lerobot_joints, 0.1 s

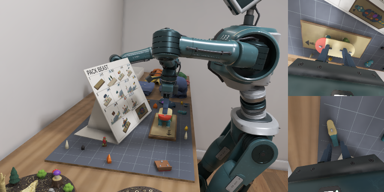R joints 80 14 -98 36 -87 76 87, 625 -190 37, 0 0 -100, -90 -43 0, 28. L joints 96 27 -111 122 -95 72 96, 328 67 90, 1 0 -100, 2 -100 0, 42. Torso joints 413. Base. Camera 284 1174 461, 12 -95 -28, -99 -15 7
{"right_j1.pos": 80.3, "right_j2.pos": 13.9, "right_j3.pos": -98.0, "right_j4.pos": 36.4, "right_j5.pos": -87.3, "right_j6.pos": 76.5, "right_j7.pos": 87.2, "right_grip.pos": 25, "left_j1.pos": 96.1, "left_j2.pos": 26.9, "left_j3.pos": -110.5, "left_j4.pos": 122.2, "left_j5.pos": -95.4, "left_j6.pos": 72.2, "left_j7.pos": 96.2, "left_grip.pos": 38, "t1.pos": 413.1, "forward.pos": 0.0, "left.pos": 0.0, "turn_left.pos": 0.0}

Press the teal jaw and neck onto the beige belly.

{"right_j1.pos": 79.1, "right_j2.pos": 12.9, "right_j3.pos": -98.1, "right_j4.pos": 34.2, "right_j5.pos": -87.4, "right_j6.pos": 75.5, "right_j7.pos": 86.1, "right_grip.pos": 25, "left_j1.pos": 96.1, "left_j2.pos": 26.8, "left_j3.pos": -110.5, "left_j4.pos": 122.6, "left_j5.pos": -95.4, "left_j6.pos": 72.4, "left_j7.pos": 96.8, "left_grip.pos": 36, "t1.pos": 411.6, "forward.pos": 0.1, "left.pos": -0.1, "turn_left.pos": 0.0}
